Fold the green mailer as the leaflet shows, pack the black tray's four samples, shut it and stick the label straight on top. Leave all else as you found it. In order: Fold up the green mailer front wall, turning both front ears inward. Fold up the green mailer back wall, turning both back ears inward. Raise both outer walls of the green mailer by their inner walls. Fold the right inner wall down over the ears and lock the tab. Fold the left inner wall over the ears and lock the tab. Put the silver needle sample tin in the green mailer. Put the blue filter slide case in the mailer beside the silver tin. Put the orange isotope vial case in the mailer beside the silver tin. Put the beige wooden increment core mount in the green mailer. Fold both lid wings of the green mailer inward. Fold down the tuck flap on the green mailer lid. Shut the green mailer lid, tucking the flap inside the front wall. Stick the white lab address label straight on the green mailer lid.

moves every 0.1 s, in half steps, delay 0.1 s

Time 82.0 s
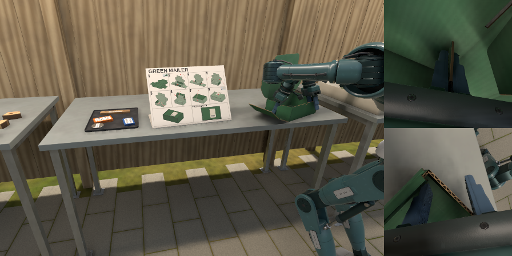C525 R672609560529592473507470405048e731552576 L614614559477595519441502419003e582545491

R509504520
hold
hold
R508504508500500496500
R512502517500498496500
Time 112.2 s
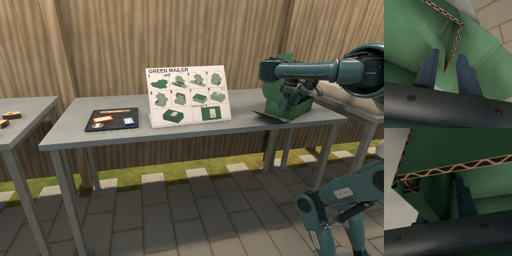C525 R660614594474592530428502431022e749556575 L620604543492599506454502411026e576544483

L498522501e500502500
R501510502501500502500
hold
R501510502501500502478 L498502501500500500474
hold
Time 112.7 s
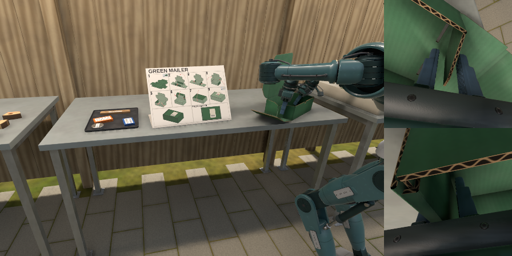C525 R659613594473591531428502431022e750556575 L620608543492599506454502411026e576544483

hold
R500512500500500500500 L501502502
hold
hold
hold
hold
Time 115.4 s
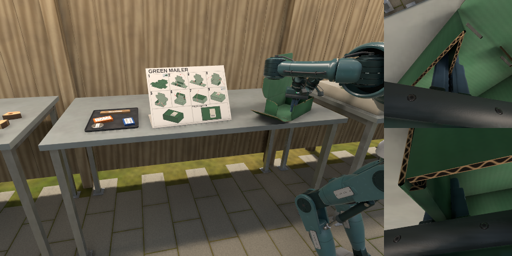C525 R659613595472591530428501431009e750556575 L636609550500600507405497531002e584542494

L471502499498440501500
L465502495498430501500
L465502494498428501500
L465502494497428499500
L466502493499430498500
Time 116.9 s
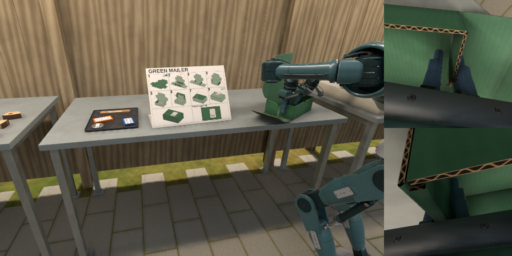C525 R659613594472591530428501430009e750556575 L624609548496600505419500441025e579544487

hold
L499496503
L500460500499498498500
L499422498499494498512
L491420493501494497500
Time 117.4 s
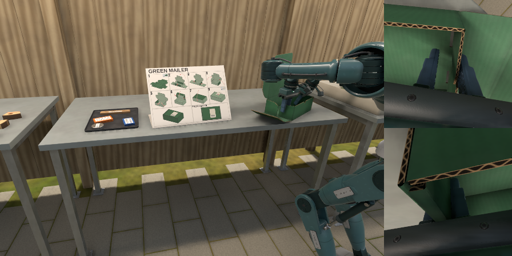C525 R659613594472591530428501430009e750556575 L624602547497600505420500440026e578540487

L480440489500494496525
L470462487501494493500e478478464
L462478484503496492522
L457486482505496491500
L457488482504496489521
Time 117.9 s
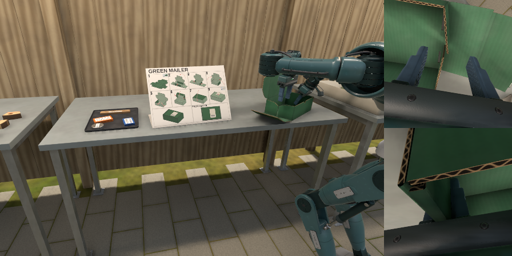C525 R659613594472591530428501430009e750556575 L617589543502600507423506436066e572535476

L458486483504496489500
L458486483504494489521
L458486483505494491500
L457486482503496492519
L456494480504496489500
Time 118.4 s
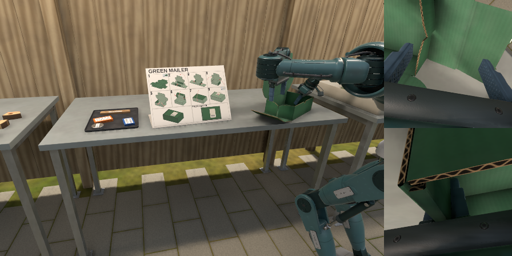C525 R659613594472591530428501430009e750556575 L605585537510599513427516433102e567535462

L455506476506496489500
L453530468511498486500
L456546464514500483500
L472534475510500489500
L491512493
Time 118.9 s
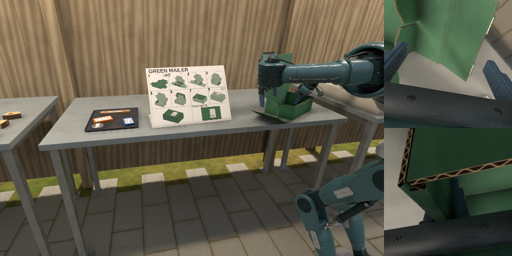C525 R659613594472591530428501430009e750556575 L593590529523595522432531434110e566539443

hold
hold
hold
hold
L499500503499500498500
hold
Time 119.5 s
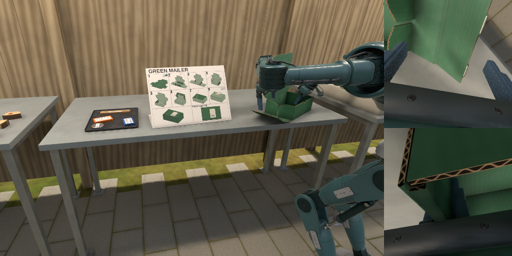C525 R659613594472591530428501430009e750556575 L593590528523595523432533434110e566539443

hold
hold
L499536503512500488500
L499566503523500477500
L496554502522498475500
L500524504518498481500
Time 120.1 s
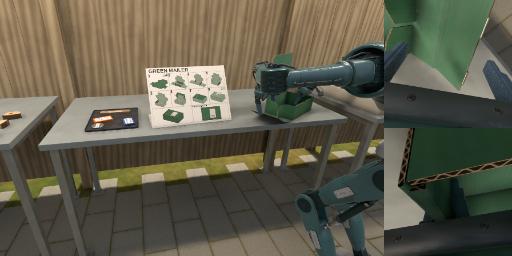C525 R659613594472591530428501430009e750556575 L593597528532590531435544438110e566542438

L507508510512500488500
L510502513508500492485
L514498518508500492500
L514496518509500490474e499498503
L510498513
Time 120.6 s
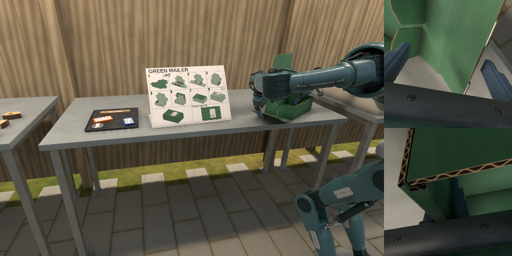C525 R659613594472591530428501430009e750556575 L596599531543580542442560444094e567544435

L504498509502500499479
L505498507
L505498507500500500483
L502502504496500502500
L499504503495500504483
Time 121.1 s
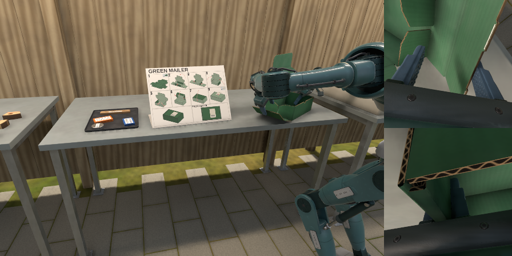C525 R659613594472591530428501430009e750556575 L597599533544579543443561445056e566544436

L496506500493500505500
L496506500492500506483
L493508499492500508500
L495508498494500507466
L497506499495500504500
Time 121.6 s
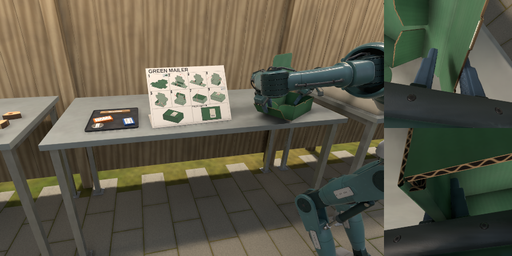C525 R659613594472591530428501430009e750556575 L596600532539584538440554442026e566543437

hold
hold
hold
L493502499
hold
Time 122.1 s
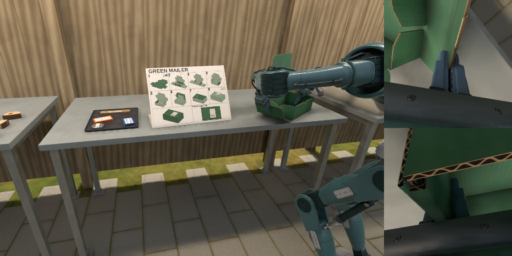C525 R659613594472591530428501430009e750556575 L597600532538584538439554442002e566544438

hold
L501484506492500508500
L511466515486500513500
L517460523485500515500
L522462525485500515500
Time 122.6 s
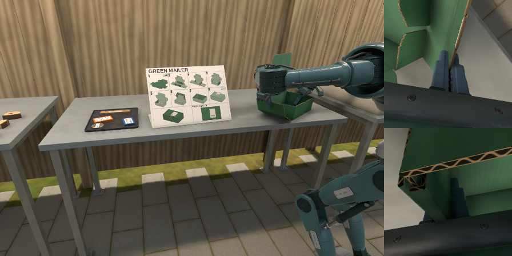C525 R659613594472591530428501430009e750556575 L600594535532589531436545438002e566542445

L523466527487502515500
L525468528487502515500
L527474532485500515500
L530478533484500518500
L530484535482502519500
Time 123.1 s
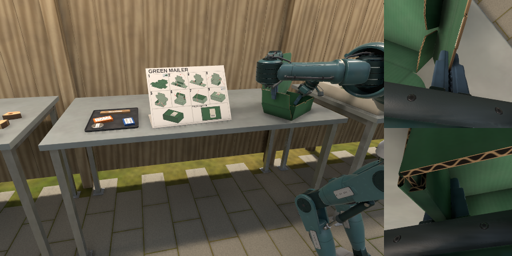C525 R659613594472591530428501430009e750556575 L607586542518597517431525432002e568537464

L531488537482502519500e527472588
L533490536480502520500
L533492536479500522500
L533496536478500525500
L530498533478500525500
